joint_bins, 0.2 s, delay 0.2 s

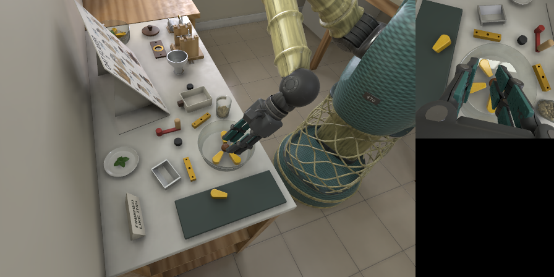R joints 134 31 50 110 85 69 100, 791 -151 940, 50 -25 -83, -45 -90 0, 32. Torso joints 448. Base. Camera 1090 70 1483, -38 -42 -82, -78 63 3

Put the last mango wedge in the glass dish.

117 108 129 93 140 139 136 73 128 128 128 128
